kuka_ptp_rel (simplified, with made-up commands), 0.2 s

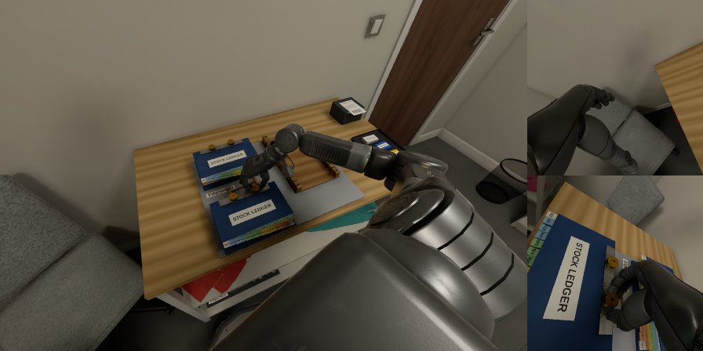R joints 20 60 -31 102 82 -58 -38, 409 -294 83, -1 -1 -100, 55 84 -1, 19, tips 15 30 124, 24 65 125, 6 63 124, -10 41 58, -21 40 53. L joints 86 34 -50 97 58 -106 47, 525 173 441, 0 0 -100, -100 0 0, 96, tips 15 12 123, 21 -106 124, 4 -106 125, -13 -107 122, -28 -104 102. Torso joints 375. Base. Head -38 50. Camera 54 -49 663, 50 -40 -77, -62 -79 0

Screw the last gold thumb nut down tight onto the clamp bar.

R: PTP_REL {A1 -10.95, A2 -7.38, A3 12.49, A4 8.17, A5 -24.32, A6 -4.74, A7 28.31}
R: GRIP(4.4)
R: SET_thumb({thumb_x -0.5, thumb_y -5.3, thumb_z 2.1})
R: SET_index({index_x 0.4, index_y 2.2, index_z 0.7})
R: SET_middle({middle_x 0.2, middle_y 2.2, middle_z 1.2})
R: SET_ring({ring_x -0.4, ring_y 0.9, ring_z -1.0})
R: SET_little({little_x -0.2, little_y 1.1, little_z -0.8})
L: PTP_REL {A1 -0.01, A2 0.02, A3 0.01, A4 -0.06, A5 0.01, A6 0.04, A7 -0.06}
